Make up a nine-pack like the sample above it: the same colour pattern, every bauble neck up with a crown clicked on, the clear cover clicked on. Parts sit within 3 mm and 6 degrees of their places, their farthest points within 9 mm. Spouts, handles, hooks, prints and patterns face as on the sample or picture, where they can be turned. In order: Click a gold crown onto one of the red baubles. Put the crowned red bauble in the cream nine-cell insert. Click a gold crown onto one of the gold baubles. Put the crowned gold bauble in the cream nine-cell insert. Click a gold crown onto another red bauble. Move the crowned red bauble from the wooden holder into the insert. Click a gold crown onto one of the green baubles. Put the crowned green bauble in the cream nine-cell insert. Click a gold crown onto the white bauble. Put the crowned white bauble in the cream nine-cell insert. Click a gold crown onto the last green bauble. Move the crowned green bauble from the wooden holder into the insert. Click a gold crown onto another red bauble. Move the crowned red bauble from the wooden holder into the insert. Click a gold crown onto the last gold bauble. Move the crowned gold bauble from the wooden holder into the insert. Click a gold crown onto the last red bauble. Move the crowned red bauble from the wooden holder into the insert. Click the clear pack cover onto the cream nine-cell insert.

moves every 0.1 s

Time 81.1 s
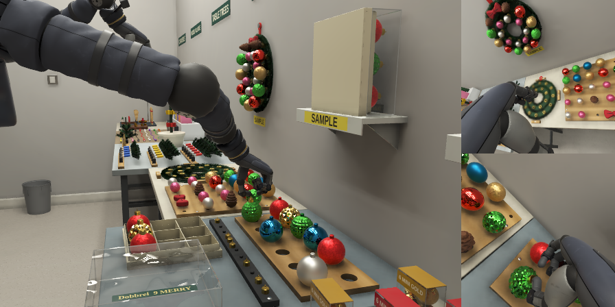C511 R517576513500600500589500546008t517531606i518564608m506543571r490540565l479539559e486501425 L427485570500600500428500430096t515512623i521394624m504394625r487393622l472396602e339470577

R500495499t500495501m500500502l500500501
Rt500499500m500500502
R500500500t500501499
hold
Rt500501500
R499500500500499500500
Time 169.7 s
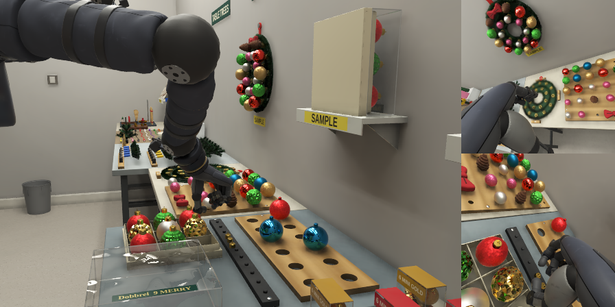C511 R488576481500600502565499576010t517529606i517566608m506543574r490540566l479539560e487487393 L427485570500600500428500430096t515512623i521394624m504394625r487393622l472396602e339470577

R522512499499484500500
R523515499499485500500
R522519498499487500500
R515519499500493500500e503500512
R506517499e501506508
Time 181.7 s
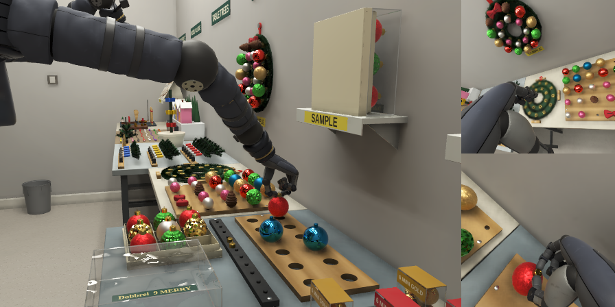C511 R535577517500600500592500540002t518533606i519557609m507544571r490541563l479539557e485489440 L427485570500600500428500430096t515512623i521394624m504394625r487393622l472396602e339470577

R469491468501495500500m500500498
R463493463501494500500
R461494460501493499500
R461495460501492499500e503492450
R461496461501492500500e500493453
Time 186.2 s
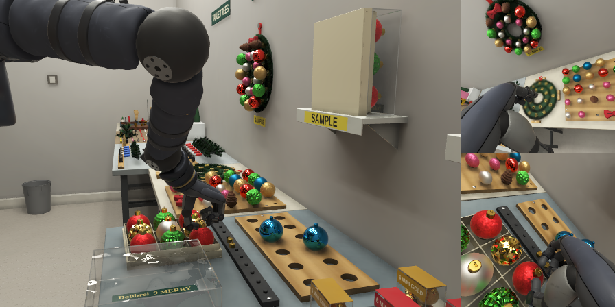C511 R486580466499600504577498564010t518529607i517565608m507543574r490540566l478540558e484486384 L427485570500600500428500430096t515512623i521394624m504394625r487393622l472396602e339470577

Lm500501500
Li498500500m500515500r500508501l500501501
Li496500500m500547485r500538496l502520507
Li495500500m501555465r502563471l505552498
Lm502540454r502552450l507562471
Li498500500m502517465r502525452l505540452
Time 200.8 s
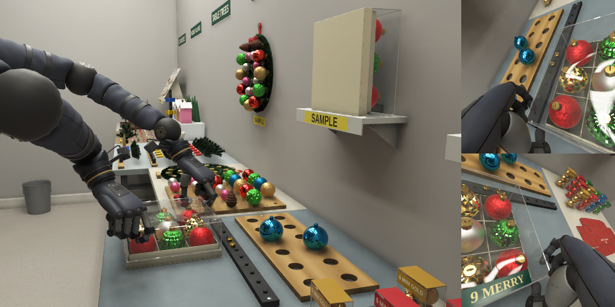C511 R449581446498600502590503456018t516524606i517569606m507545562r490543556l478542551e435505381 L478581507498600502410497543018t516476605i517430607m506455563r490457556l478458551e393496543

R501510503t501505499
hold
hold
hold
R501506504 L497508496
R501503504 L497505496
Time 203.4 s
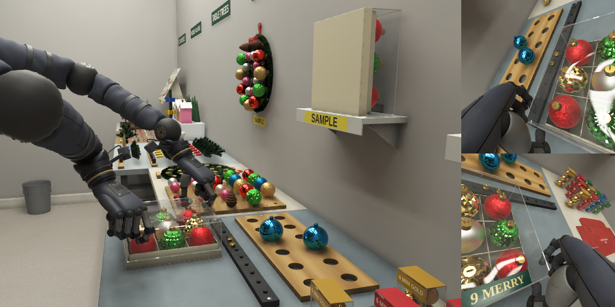C511 R449581446497600501590503456017t515524607i517569607m507545562r490543556l478542551e435506381 L478580507497600502410496543018t516476606i517431608m506455563r490457556l478458551e393495543

R501497503t500499500i500501500 L498498495t500501500i500499500
R500496503t500498500i500502500 L498497495t500503500i500498500
R500494503t500496500i500503500 L498495497t500504500i500497499
R500491502t500495500i500504499e503493501 L499492498t499505500i500496499
R499489501t500492500i499507499m500499505r500498503l501498502 L499489499t499507501i499493499m500501505r500502503l501502502
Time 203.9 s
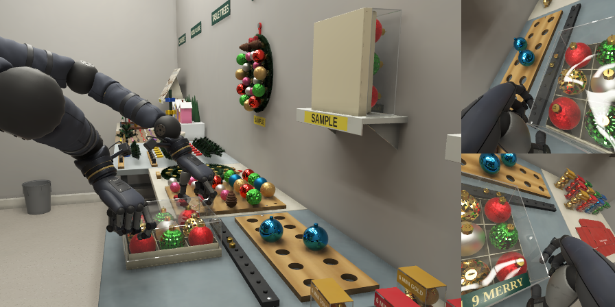C511 R449578447497600502590503456024t514520607i517573608m507545562r490543556l478542551e436504381 L478578506497600502410496544025t515480607i517427608m506455563r490457556l478458551e392494544

R499487501t501495500i499506500m500499506l500499503 L499487500m500502507r500503504l501503503
R500484499i499503500m500500507r500498507l500498506 L499483501t501502500i499497500m500502508r500500505l501502506
R501481497t501500500m500500506r500500504 L499480502m500500506r500500503e498487506
R502479493m500500505r500500503l500500503 L498479506i500501500m500500504r500500502e495486508
R503479491r500500502l501500502 L497479509r500500502l500500502e493488509
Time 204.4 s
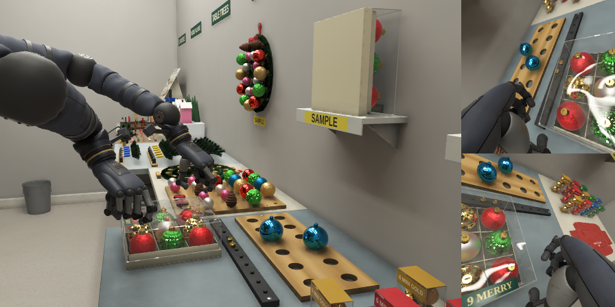C511 R450569446497600502590504456030t515516607i516578607m507544572r490541563l478539557e438499379 L477569507497600502410496544030t515484607i516421608m506457573r490459562l479461557e391488547

R503483490t501500500m500500502r500500502 L496482510m500500501r500500502l500500502e492491509
R503486489r500500502 L497485510r500500502e492494508
R502490491r500500502l500500501 L497490508r500500502e494495506
R502494494 L498493505m500500501e496496504
Rr500499501 L499497503r500501501e498498502
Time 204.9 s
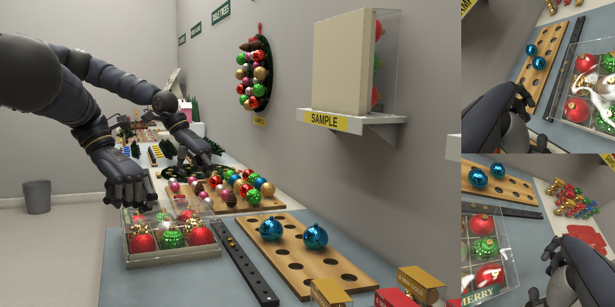C511 R451562441497600502590504456030t516516607i516578607m507544574r490541566l479539559e439495374 L476562511496600502410496544030t516484607i516422608m506457574r490459565l478461559e387485551

R501499499 Lr500501501e501499500
hold
R500500500
hold
hold
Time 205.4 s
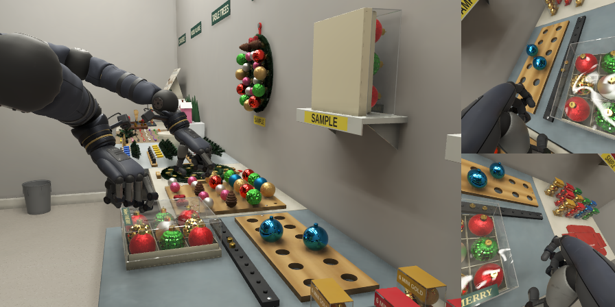C511 R451562441497600502590504456030t516516607i516578607m507544574r490540566l479539559e439495373 L476562512496600502410496544030t516484607i516422608m506457574r490460566l479461559e387485551

hold
hold
hold
hold
hold
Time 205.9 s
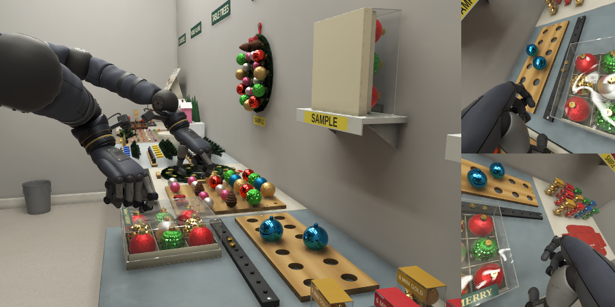C511 R451562441497600502590504456030t516516607i516578607m507544574r490540566l479539559e439495373 L476562512496600502410496544030t516484607i516422608m506457574r490460566l479461559e387485551

done
